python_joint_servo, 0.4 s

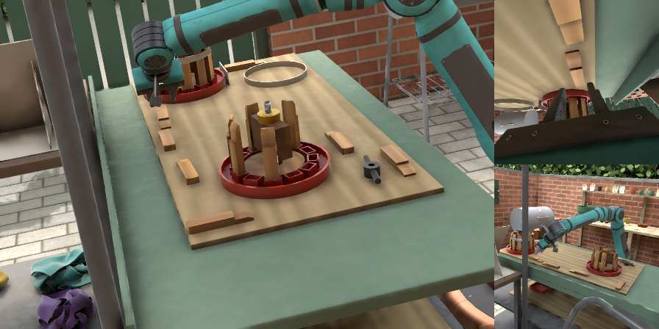R joints 0 23 79 -41 72 85, 917 -135 77, 14 -62 -77, 96 27 -4, 40. Base. Camera 521 1639 711, 11 -90 -42, -99 -6 -12
arm.servo_j([-0.004, 0.403, 1.384, -0.708, 1.259, 1.479])
arm.gripper.move(0.040)
base.move(0.000, 0.000, 0.000)

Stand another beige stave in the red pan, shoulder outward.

arm.servo_j([0.006, 0.412, 1.417, -0.767, 1.201, 1.557])
